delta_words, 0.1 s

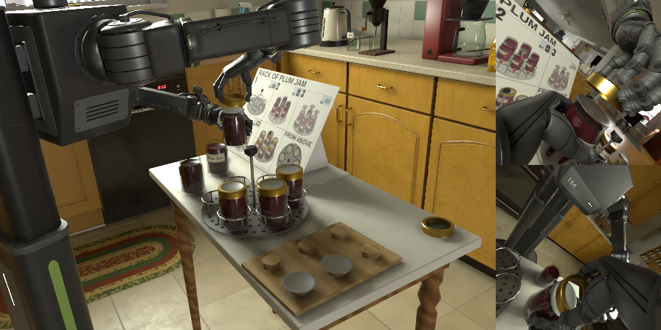R -56 280 1135, -13 99 11, -98 -11 -16, 60, tips 13 3 105, 18 75 105, 3 77 105, -11 73 102, -23 71 92. L -58 356 1129, 16 14 -98, -99 -1 -16, 62, tips 12 -2 105, 17 -81 107, 2 -72 106, -10 -74 103, -23 -76 91. Base. Camera 532, -3 39 92, 100 7 0

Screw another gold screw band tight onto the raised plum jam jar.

R down 4 near 2 close 15t501519499i499489500m500493500r500497500l500501500 L up 1 tipaway 0 close 15t503458494i500516502m501512498r501507500l500501500 B500500500
